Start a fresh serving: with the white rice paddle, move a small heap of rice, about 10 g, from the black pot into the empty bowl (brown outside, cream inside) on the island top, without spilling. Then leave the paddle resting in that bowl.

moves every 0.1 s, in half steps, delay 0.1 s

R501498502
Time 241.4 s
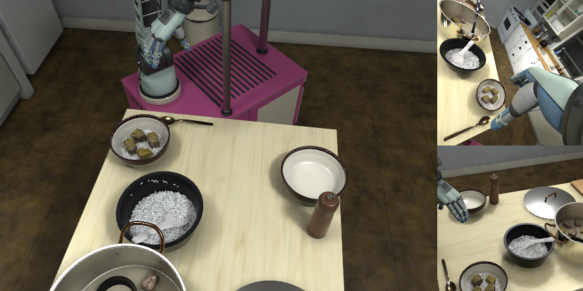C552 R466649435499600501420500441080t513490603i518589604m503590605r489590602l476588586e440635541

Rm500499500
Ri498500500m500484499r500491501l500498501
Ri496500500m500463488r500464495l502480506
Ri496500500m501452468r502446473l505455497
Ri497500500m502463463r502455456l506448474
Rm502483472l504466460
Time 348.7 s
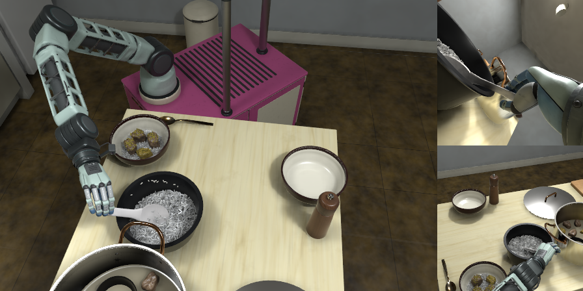C552 R426702358511572431555438444018t513524604i517555605m504555605r490555602l477557592e368671500

hold
hold
hold
hold
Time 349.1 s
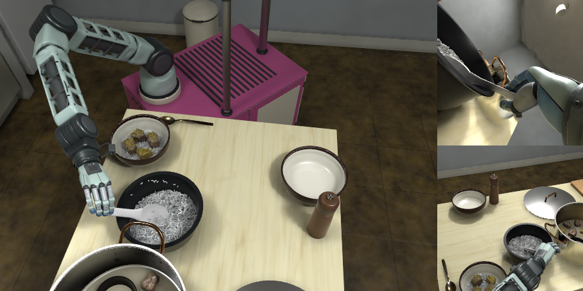C552 R426702358511572431555438444018t513524604i517555605m504555605r490555602l477557592e368671500

hold
hold
hold
hold
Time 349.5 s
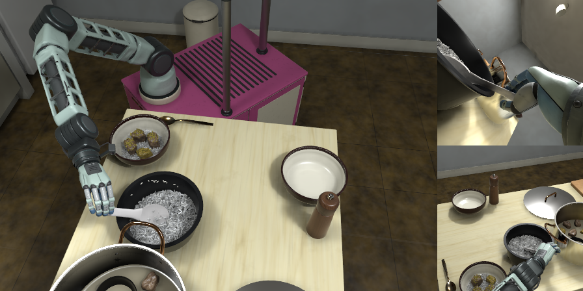C552 R426702358511572431555438444018t513524604i517555605m504555605r490555602l477557592e368671500

hold
hold
hold
hold
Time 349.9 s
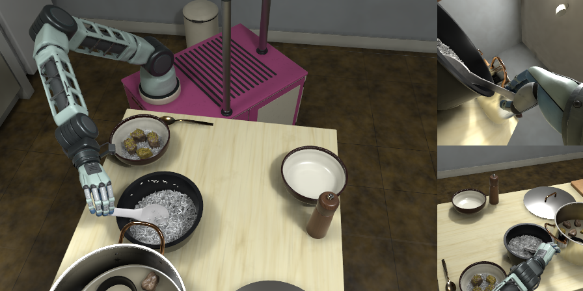C552 R426702358511572431555438444018t513524604i517555605m504555605r490555602l477557592e368671500

hold
hold
hold
R504496500t500504500i500496500m500495500r500495500l500495500
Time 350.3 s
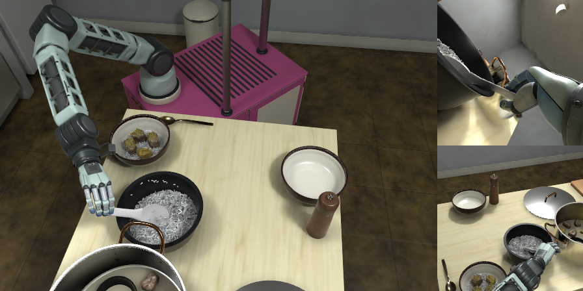C552 R426702358511572431555438444018t513524604i517555605m504555605r490555602l477557592e368671500

R505494498
R505492498i500496500m500495500r500495500l500494500
R504494498t500504500i500496500m500495500r500495500l500494500
R502496499i500496500m500495500r500495500l500494500
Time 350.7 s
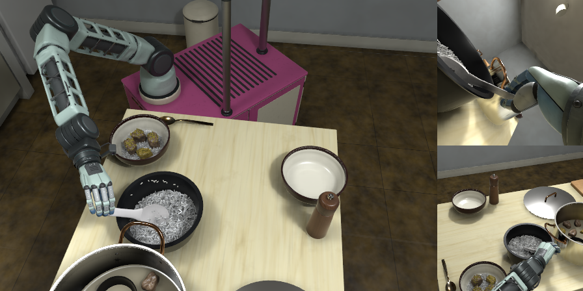C552 R427702357511572431555438444010t513528604i517551605m504550605r490551602l477552592e369671500

Rt500503500i500495500m500495500r500495500l500494500
Rt500504500i500495500m500494500r500495500
Rt500501500i500495500m500499499r500496500
Rt500506498i500497499m500498499r500495500l500497500
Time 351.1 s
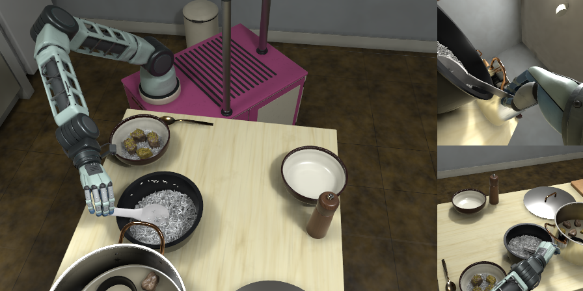C552 R427701357511572431555438444003t513530605i518547606m503545606r490545602l477545592e369671499

Rt502521491i499490495m500494496
Rt504533481i499483491m501491495r501495498
Rt505536478i499481490m501490494r501493497
Ri499480489m501489494r501493496
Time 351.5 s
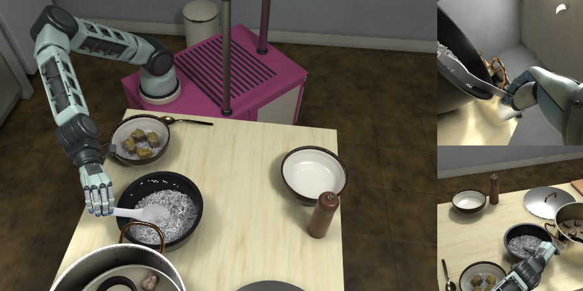C552 R427701357511572431555438444000t513532604i517546605m503544605r489543603l477542592e369671499

Rt504533480
hold
hold
hold
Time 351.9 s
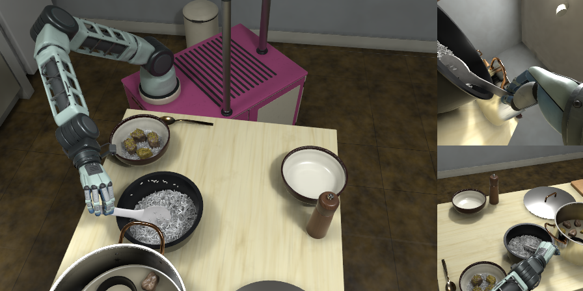C552 R427701357511572431555438444000t515533604i518546605m507544605r489541602l477542592e369671499

hold
hold
hold
hold
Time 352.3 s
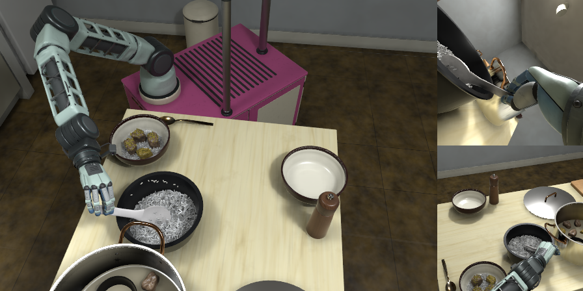C552 R427701357511572431555438444000t515533604i518546605m507544605r489541602l477542592e369671499

hold
hold
hold
hold
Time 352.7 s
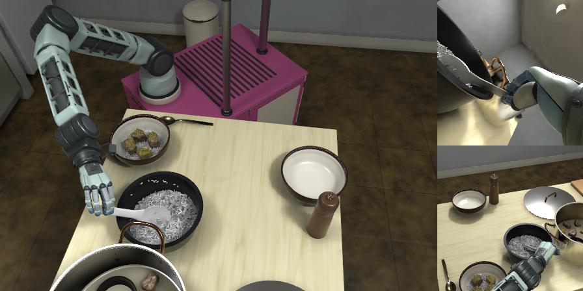C552 R427701357511572431555438444000t515533604i518546605m507544605r489541602l477542592e369671499

Rt502533480m497488494r502494497
hold
hold
Rm499490494r501495497
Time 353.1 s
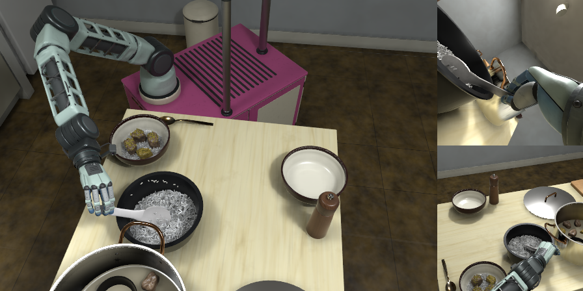C552 R427701357511572431555438444000t515533604i518546605m506544605r490541602l477542592e369671499

hold
Rt502533480m500491495
Rm502493496
hold
